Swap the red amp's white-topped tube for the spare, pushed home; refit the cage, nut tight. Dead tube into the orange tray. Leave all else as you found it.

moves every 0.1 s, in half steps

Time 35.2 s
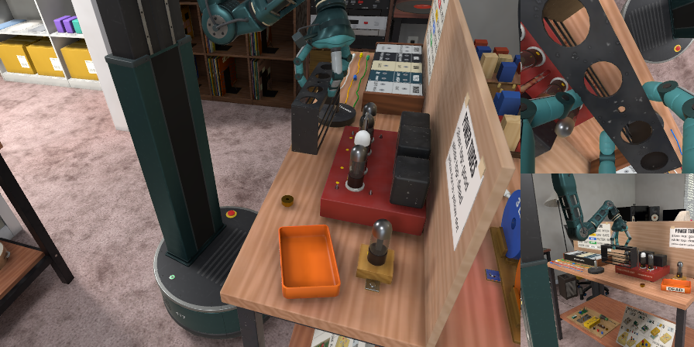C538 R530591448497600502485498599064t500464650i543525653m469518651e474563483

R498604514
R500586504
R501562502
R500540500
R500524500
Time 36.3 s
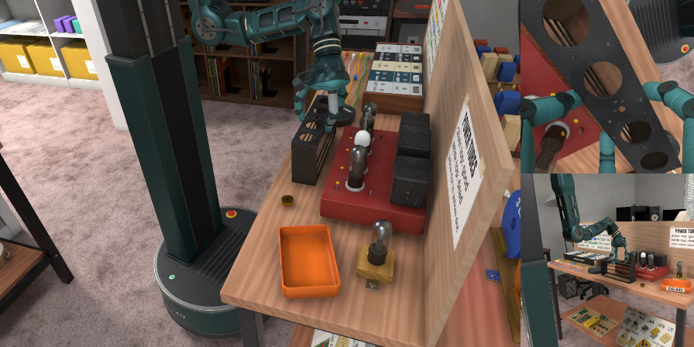C538 R530615450497600502485498599064t500464650i543525653m469518651e467565486

Rt500505499i476486494m511494497
Rt500489502i495497499m492505501
Rt500483502i502501500m485509502
Rt500483501i503502500m484509501
Rt500487500m487508500
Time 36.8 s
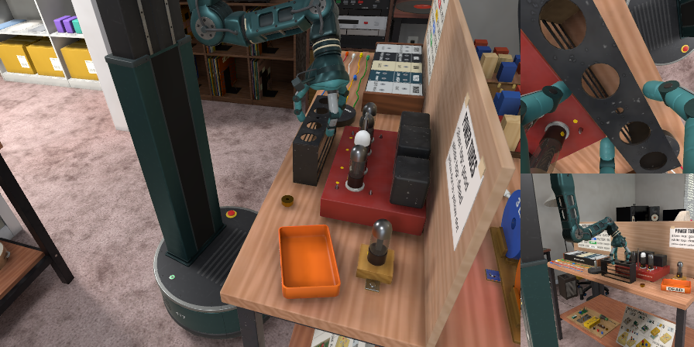C538 R530615450497600502485498599089t500447652i545526653m455526653e466565486

Rt500496500i502501500m496502500
Rt500501500m501500500
R500492500t500503500
R499478498
R499468498
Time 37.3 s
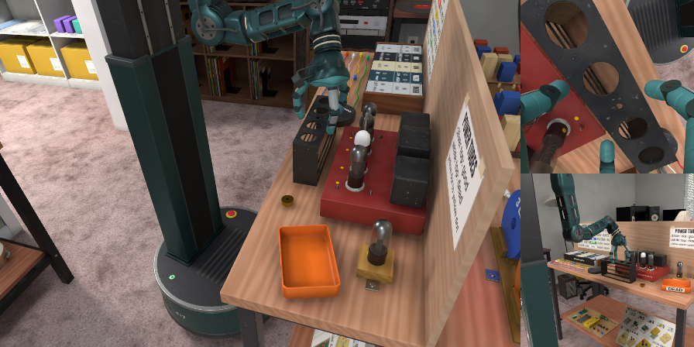C538 R530612450497600502485498599091t500446652i546527653m453527652e467565486

R500464500
R500472500
R502486499
R500496500
hold
hold
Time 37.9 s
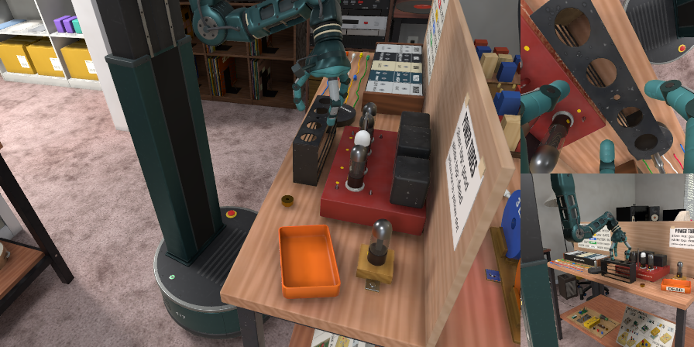C538 R530607450497600502485498599091t500446652i546527653m453527652e468564486

R503490496t500506500i495497500m505497500
R505478491t500511500i490494500m510494500
R512470474t500512500i490494500m510494500
R516470456t500512500i490494500m510494500
R522470445499500498500t500512500i489494500m510494500
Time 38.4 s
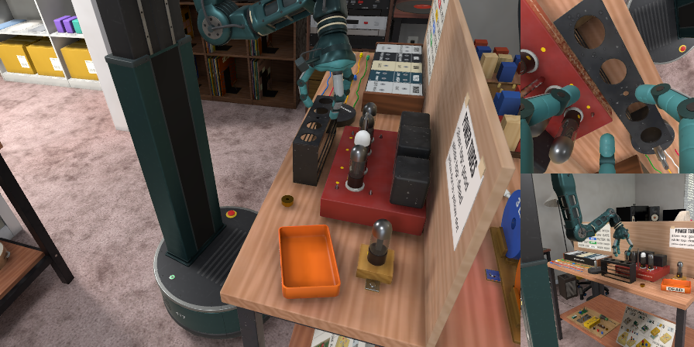C538 R532602445497600502485498599066t500460652i536521653m464521653e472564483

R524470444t500511500i489494500m511494500
R524472444499498498500t500504499i494497498m506497498
R524472444t500514496i482489493m518489493
R522472445t500501500i499499500m501499500
R522472445499500498500t500510497i487493496m512493496
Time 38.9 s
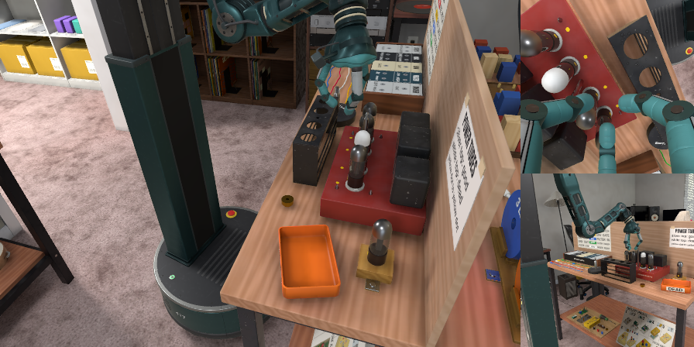C538 R538595430498600502484498599029t500475650i519511649m481511649e482560475

R524472444t500495502i506504503m494503503
R524476444497500499500
R523494446497498499500
R518516455
R511526472499500498500
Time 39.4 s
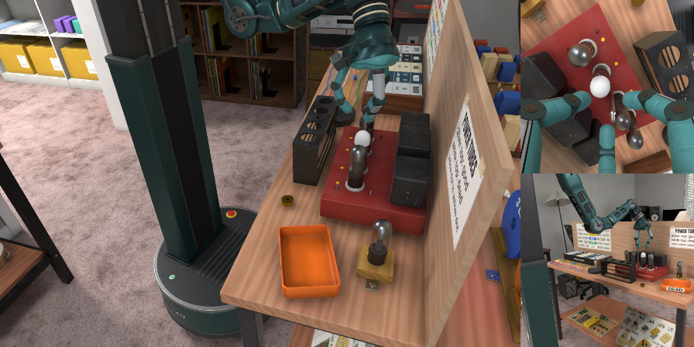C538 R544592416499600501483499599041t500471652i525514652m475514652e490556467

R505526488
R502518499
hold
hold
hold
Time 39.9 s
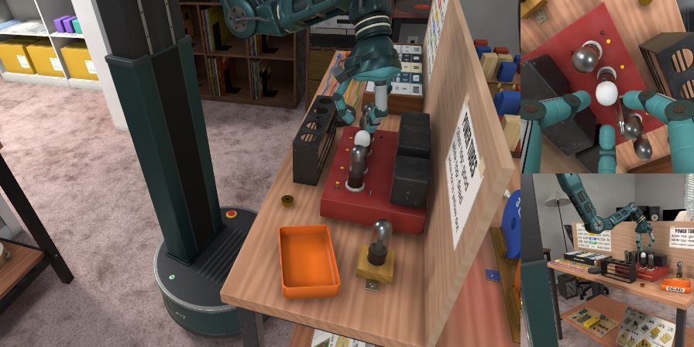C538 R545596415500600501484499599041t500471652i525514652m475514652e490556467

R499514498
R499528498499498498500
R498540501
R500544500
R500542500
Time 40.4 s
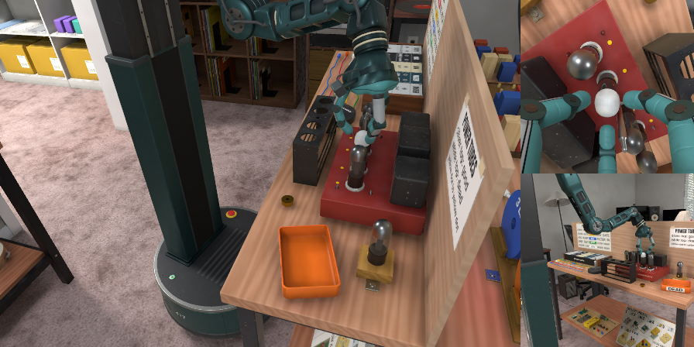C538 R545603414500600500483500598041t500471652i525514652m475514652e488557468

R500532500
R500518500
hold
hold
R500500500
Rt500502500i498499500m502499500
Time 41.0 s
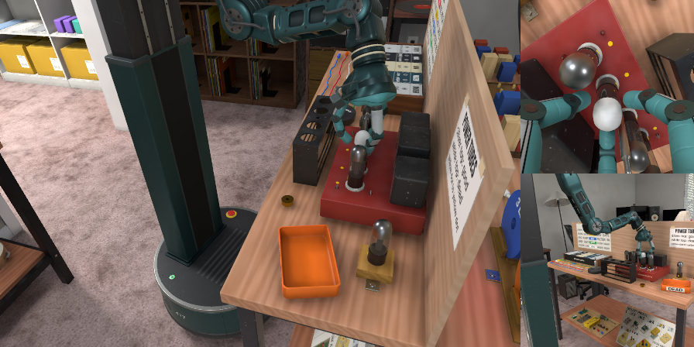C538 R545608414500600500483500599041t500471652i525514652m475514652e487557469

Rt500508500i493496500m506496500
Rt500511500i490494500m510494500
Rt500504499i495497498m505497498
Rt500512494i483490491m516491491
Rt500523487i471483480m529483480
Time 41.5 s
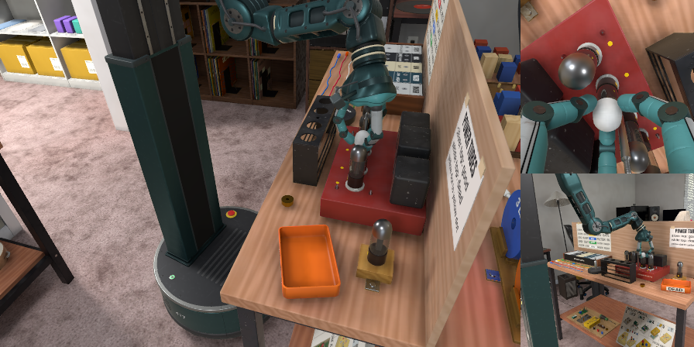C538 R545608414500600500483500599026t500479652i519511652m481511651e487557469

Rt500529483i465480472m535480473
R500490500i466480473m534480474
R500482500t500527484
R500474500
R500476500
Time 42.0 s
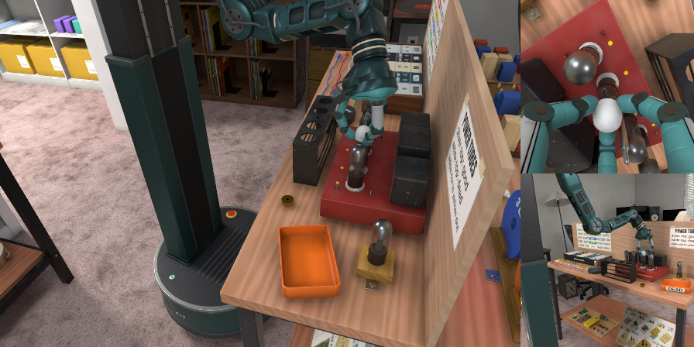C538 R545604414500600500483500598024t500480651i518510651m482510651e487557469

R500472500
R500472500
R500480500
hold
hold
hold
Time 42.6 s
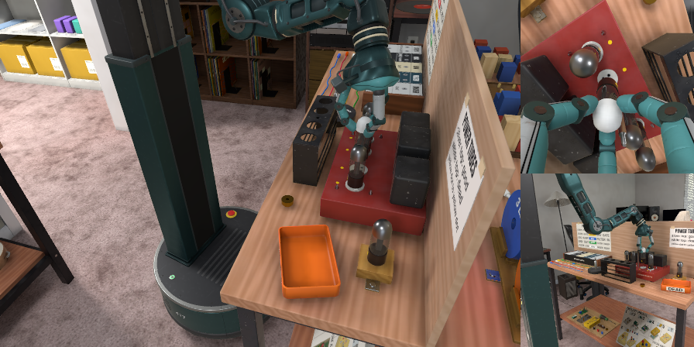C538 R545600414500600500483500599024t500480651i518510651m482510651e488557468

R500486500
R500470500
R500442500
R496420497498500501500
R490406485494502501500
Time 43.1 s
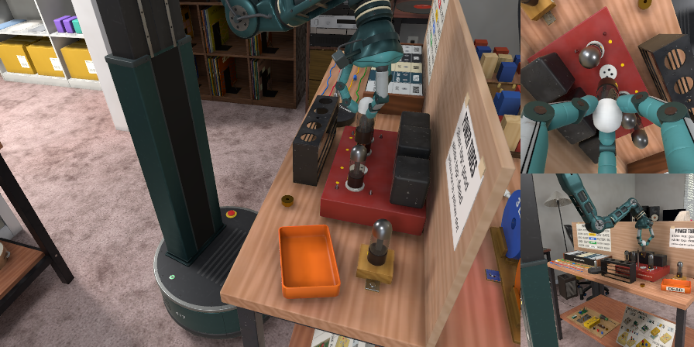C538 R544587414501600499483501599024t500480651i518510651m482510651e490556467

R478410469487504500500
R460440446479506499500
R447474428472508498500
R440506418468508498500
R441524417466508499500
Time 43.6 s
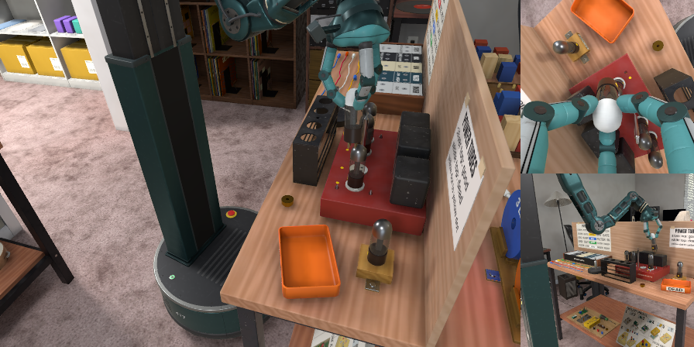C538 R534577399501598480488520597024t500480651i518510651m482510651e487556465

R440534420466508499500
R442534419467508496500
R442536419467508496500
R442536419465508497500
R445534425468508498500
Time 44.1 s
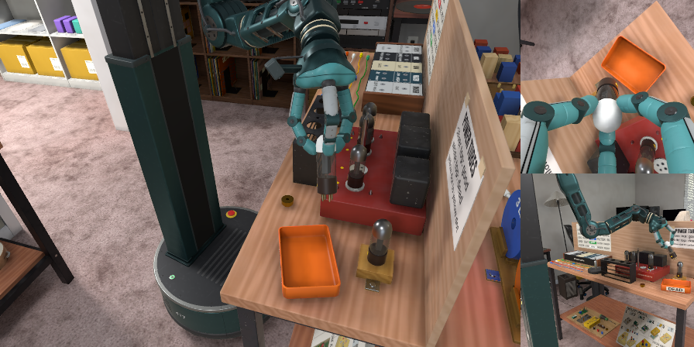C538 R517586374501586450497550586024t500480651i518510651m482510651e476561468

R453530432472506498500
R466524450479504497500
R478516469486502498500
R491506487491502500500
R498500496
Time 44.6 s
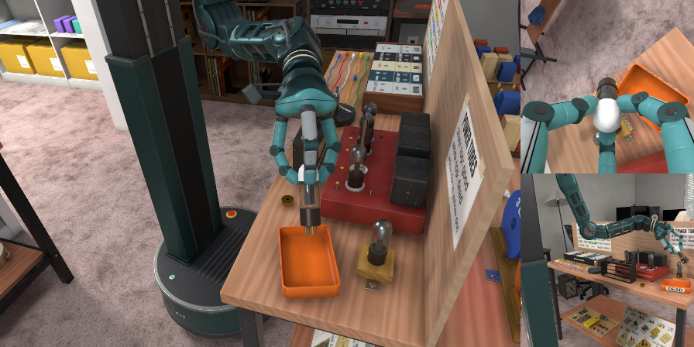C538 R511590364500579439500561579024t500480651i518510651m482510651e473561468

hold
hold
R500504500
R500514500e500516500
R500530500e500534500
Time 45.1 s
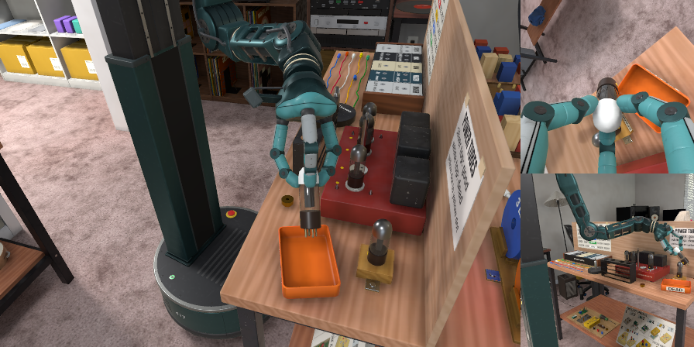C538 R511593364499579438500562579024t500480651i518510651m482510651e473562468

R501544502e498546501
R500554500e498546501
R500554500e498544501
R500546500e498542501
R500538500e500542500
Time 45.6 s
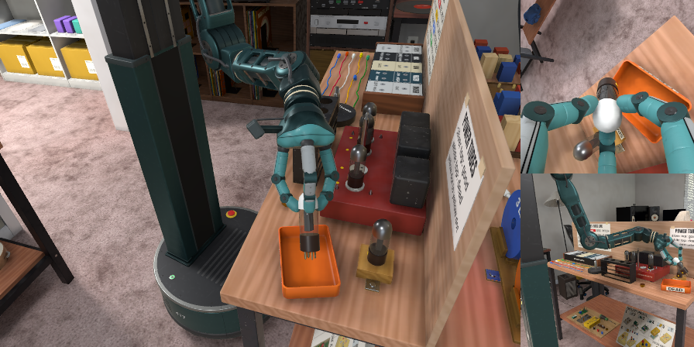C538 R511606364500579438500562579024t500480651i518510651m482510651e473574468

R501540502e498544501
R500542500e498544501
R500536500e500544500
R500520500e500536500
hold
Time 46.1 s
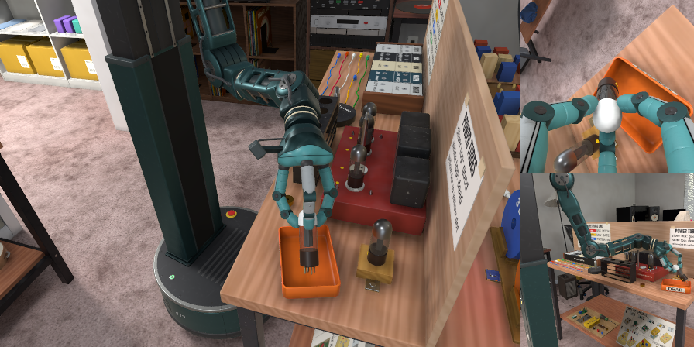C538 R511614364500579438500562579024t500480651i518510651m482510651e473585468

hold
hold
R498502501
hold
R500508500t500522489i471484481m529483481
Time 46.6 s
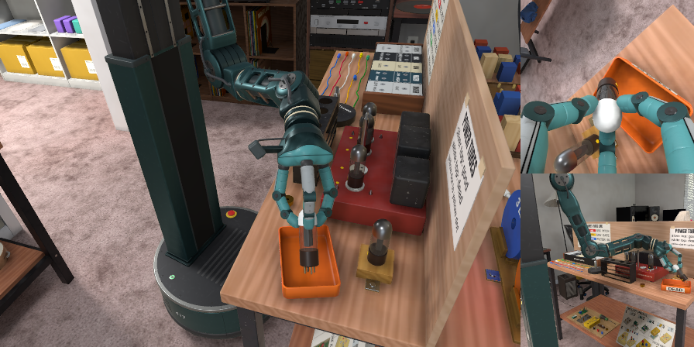C538 R511614364500579438500562579024t500480651i518510651m482510651e473585468

R500520500t500516492i478488487m522487487
R501532502t500511495i484491492m516491492
R498540501502498499500t500508497i488494494m512493494
R499538503t500506498i490495496m510494496
R500530504t500505498i492496497m508495497
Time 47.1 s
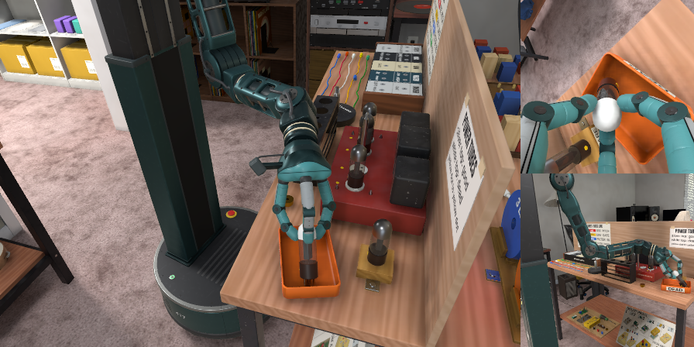C538 R511623365500579439500561579026t500479652i518511652m481511652e473585468

R500522509t500504498i493497497m506496497
R501522515t500503499i494497498
R499522516500500500500t500502499i495498498m505496497
R499524516i495498498m505497498
R500526513t500501500i495498498
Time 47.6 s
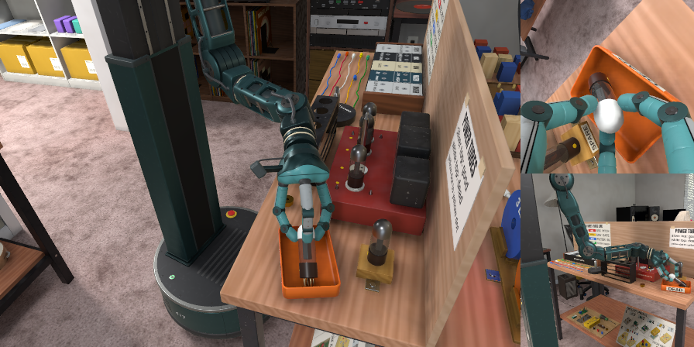C538 R511627368501578438500562578027t500480650i519511652m480511652e471586470

R500526513t500500501i495498498m505497498
R499526512i495498498
R498524510t500499502i495498498
R499520507t500498502i494498497
Ri494498497
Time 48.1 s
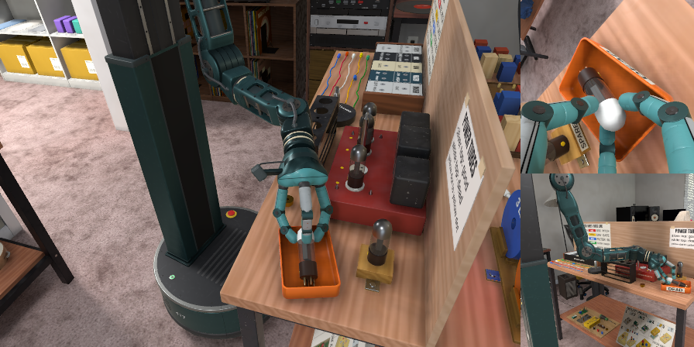C538 R511631371501578437500563578028t500481650i520512653m479512653e471586472

Ri493498497m507496496
Ri493498497
Ri493498497
R498510496t500499501i496499499m504498499
R499508498t500501500i499500500m500500501
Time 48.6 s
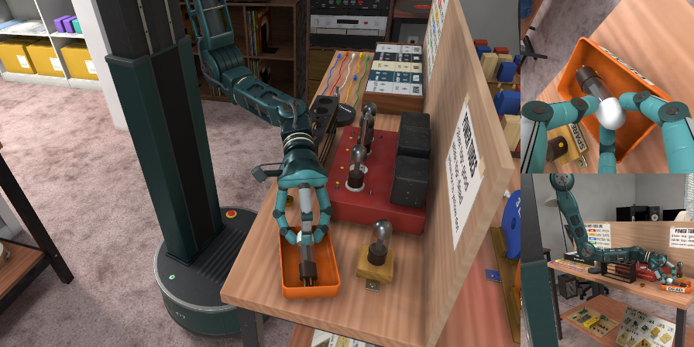C538 R511632371500578438499562578028t500481650i521512653m479512653e471586472

Rt500499500i501500500m499501500
Rt500498500i501501499m499501499
Rt500496500i502501499m498501499
Rt500496501i502501500m498501500
Ri503502500m497502500
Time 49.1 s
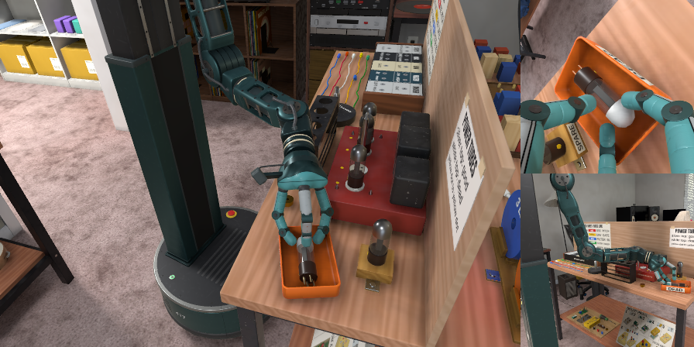C538 R511632371500579439500561579035t500477650i523514653m476514653e471586472

Rt500496501
Rt500497501
Ri503502500
R500492500
R500478500
R504454498503500501500
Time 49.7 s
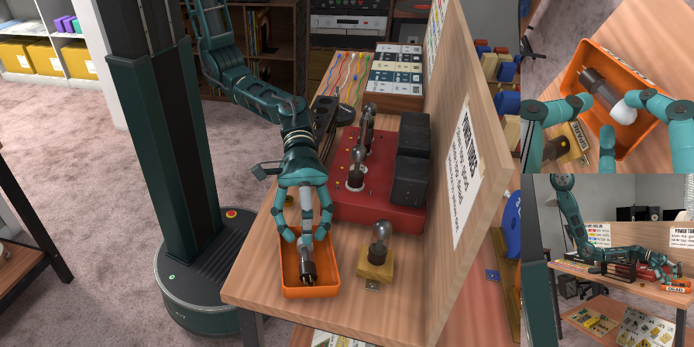C538 R511630371500579439500561579041t500474651i526515653m475515653e471586472

R511428495507498501500t500498501i499500500
R528422489518496500500
R545438482528492502500t500498501
R557456476536490505500t500498500
R561470474538488506500
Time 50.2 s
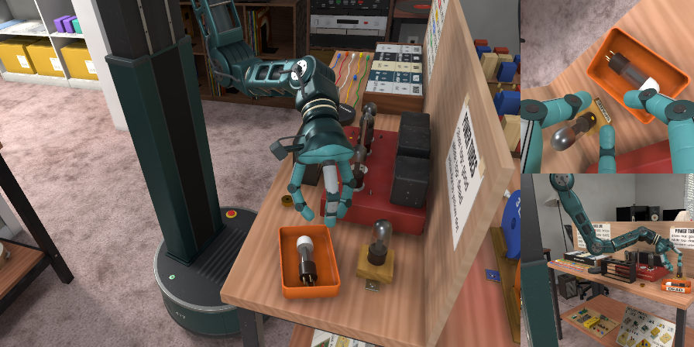C538 R521614367501590457494543590042t500471652i526515653m474515653e478582462

R561472474538488504500t500499500
R560472477538488504500
R560472477539488503500
R560474477539490503500
R554476478532490502500
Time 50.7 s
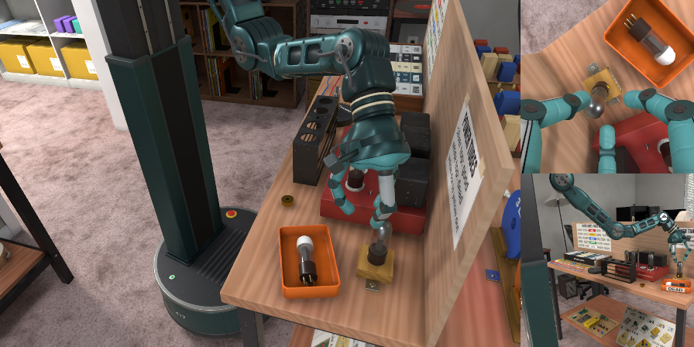C538 R537607362501600491483509598042t500471652i526515653m474515653e493564440

R543480483525492501500
R525488492516496501500
R510494497
hold
R500500500
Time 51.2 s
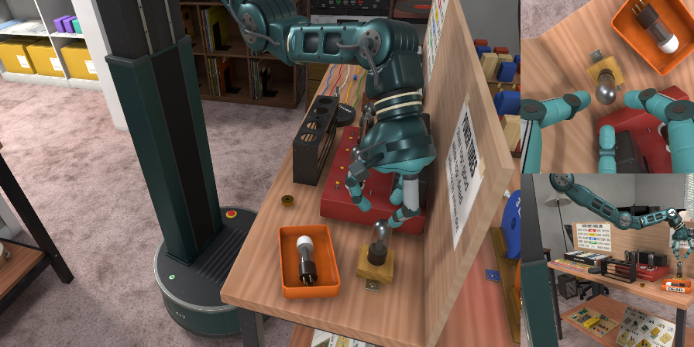C538 R541605361500600500480500598042t500471652i526515653m474515653e499552431

hold
R502506499
R502514499500502500500
R502524499500504500500
R502532499500504500500
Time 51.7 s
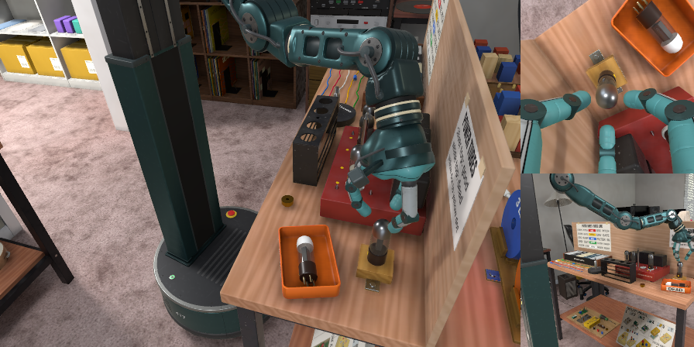C538 R541609360500600500482500598042t500471652i526515653m474515653e499552431

R502538499
R500538500
R500534500
R498528501
R498518501
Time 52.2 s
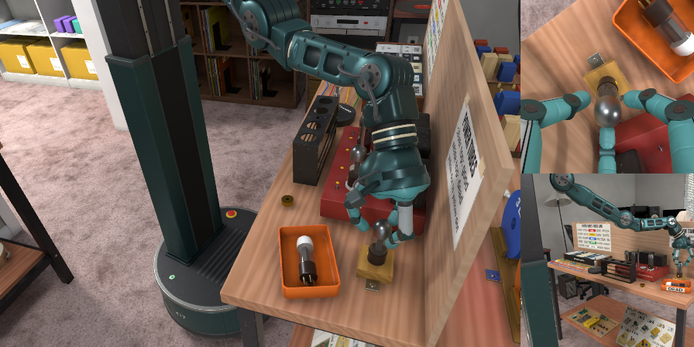C538 R541617360500600500482500598042t500471652i526515653m474515653e500551431

hold
R500502500
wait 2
Rt500505500i495497500m505497500
Rt500511500i490494500m510494500
Rt500507500i495497500m505497500
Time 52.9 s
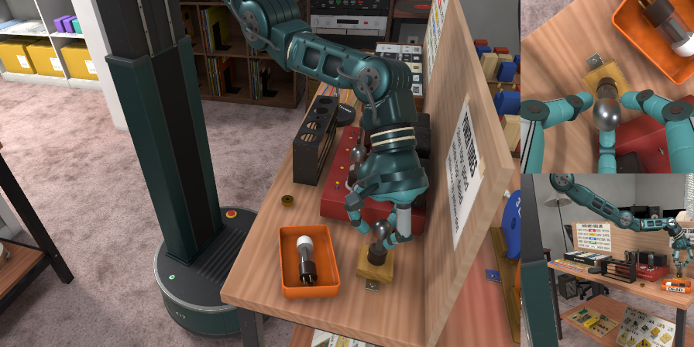C538 R541618360500600500482500598033t500476652i521512653m478512653e500551431

Rt500508497i489493495m512493495
Rt500517491i477487486m523486486
Rt500527484i466480474m534480474
R502494499t500528483i465480473m535480472
R502486499
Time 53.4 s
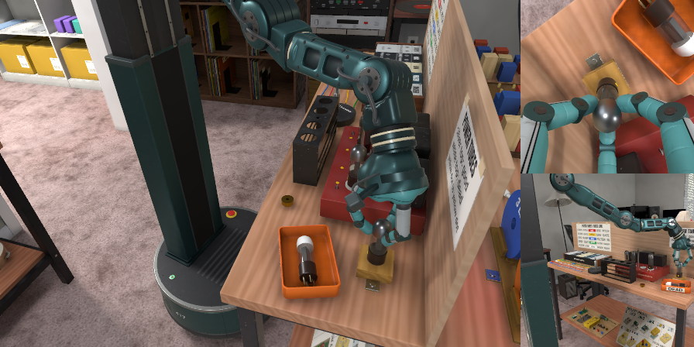C538 R541618360500600500482500598024t500480651i517510651m482510652e500551431

R500476500
R500470500
R500470500
R500472500
R498482501
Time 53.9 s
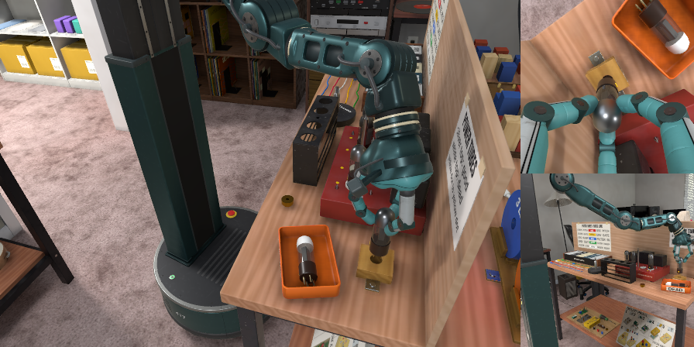C538 R541611360500600500482500598024t500480651i517510651m482510652e499552431

R500492500
hold
hold
hold
R500494500
R500482500e500482500
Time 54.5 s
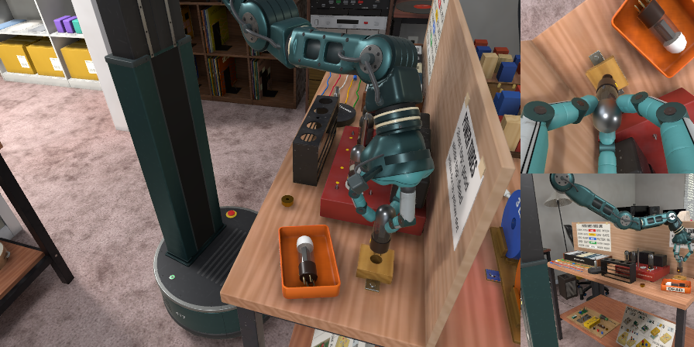C538 R541610360500600500482500598024t500480651i517510651m482510652e500552431

R500466500e500464500
R500450500e500454500
R499444503e500456500
R499448503e500456500
R501454502e500454500
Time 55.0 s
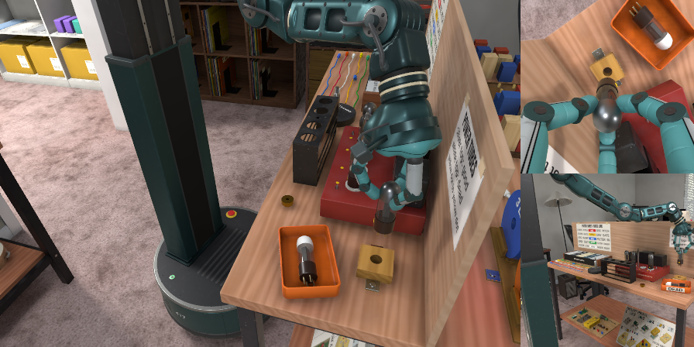C538 R541597360500600500482500598024t500480651i517510651m482510652e499541431

R500456500e500454500
R500458500e500454500
R498468501e500458500
R498484501
hold
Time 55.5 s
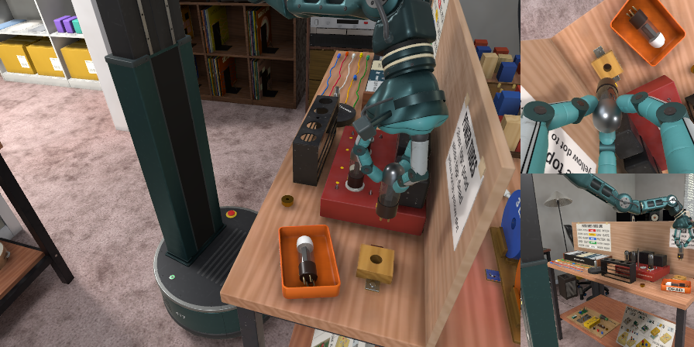C538 R541590361500600500482500598024t500480651i517510651m482510652e499531431

R500500500
hold
hold
R501482502
R501464506
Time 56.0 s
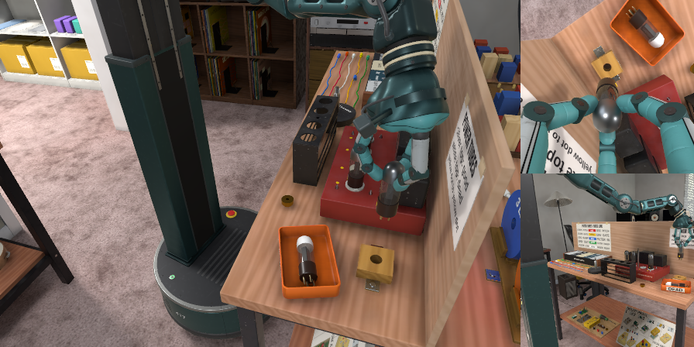C538 R542588361500600500482500598024t500480651i517510651m482510652e499531431

R503450532
R504446563
R506456593
R506470611
R506482620
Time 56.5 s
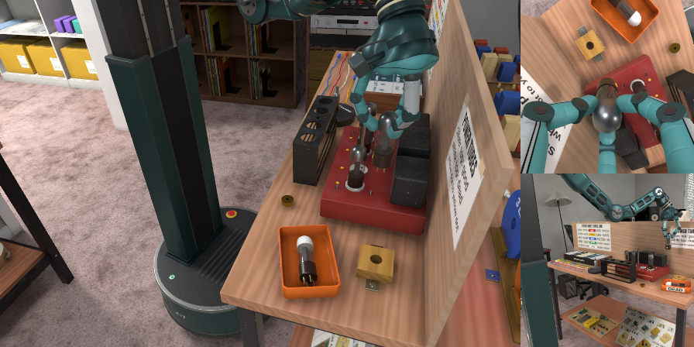C538 R543577381501600499482501598024t500480651i517510651m482510652e498542442

R507484617
R508492616
R507504615
R506534602
R503564583
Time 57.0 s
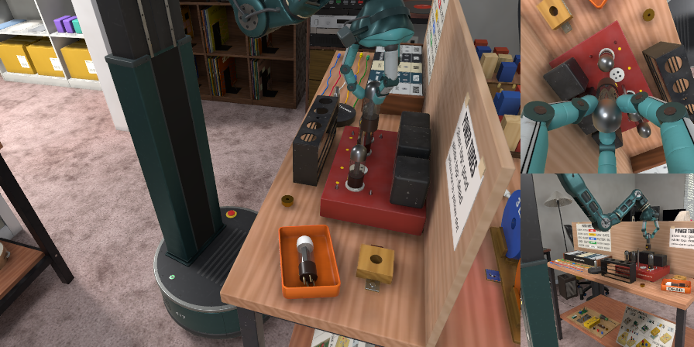C538 R545580409501600499482501598024t500480651i517510651m482510651e496554459

R502590555
R501596524503500501500
R499578507
R500550500
R500524500
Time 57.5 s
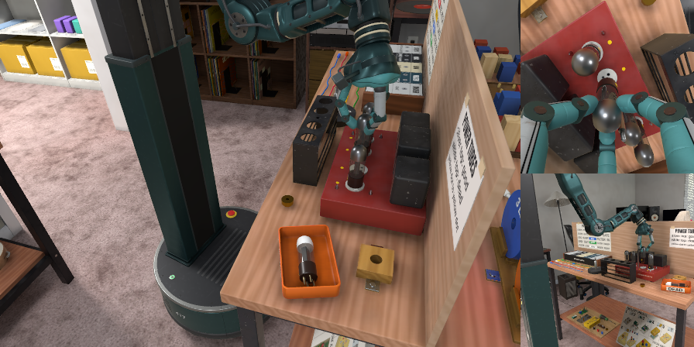C538 R545599414500600501482499598024t500480651i517510651m482510651e489559467

hold
hold
hold
R500506500
R500514500499502498500
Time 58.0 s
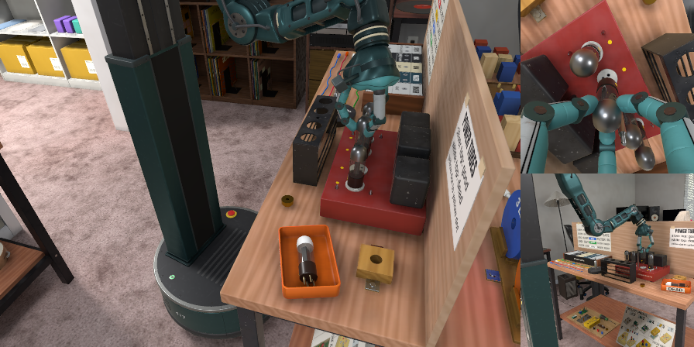C538 R545600414500600501483499598024t500480651i517510651m482510651e489559467

R498518501
R498516501
R498514501
R500512500
R500510500
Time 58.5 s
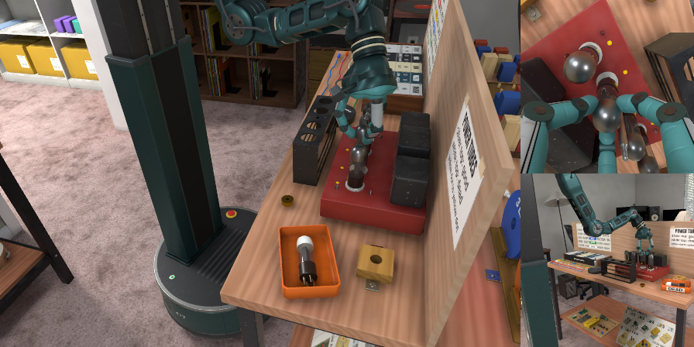C538 R544604414501600500483500599024t500480651i517510651m482510651e488560468

R500510500
R500508500
R500506500
R500504500
hold
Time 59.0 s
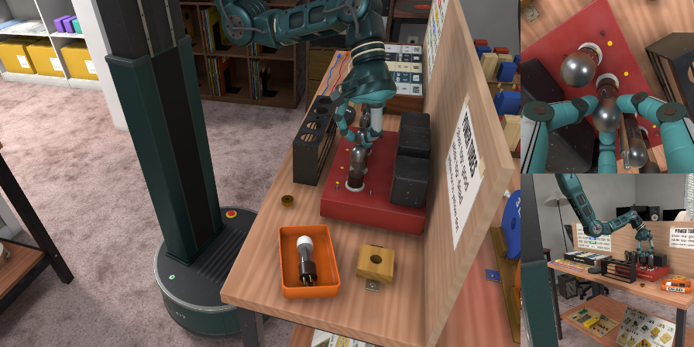C538 R544606414501600500483500599024t500480651i517510651m482510651e487560468

hold
R500498500
hold
R500504500
R500510500
R500514500
R500514500
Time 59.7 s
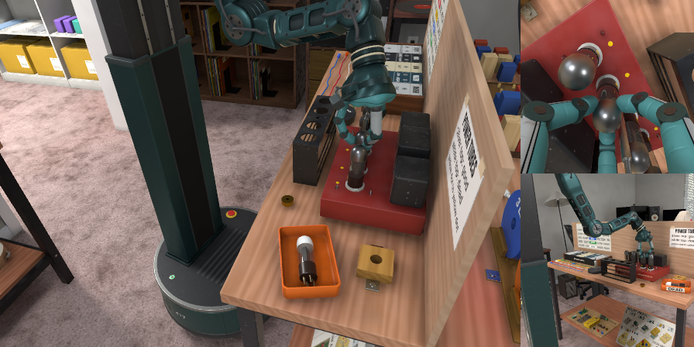C538 R545608414501600500483500599024t500480651i517510651m482510651e487560469

R498518501
R498522501
R498526501
R500528500
hold
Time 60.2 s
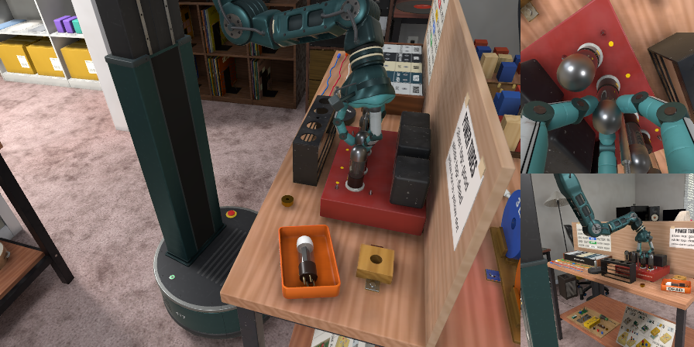C538 R545609414502600499483501599024t500480650i517510651m482510651e487560469

hold
R500518500
R500510500
R500504500
R500498500
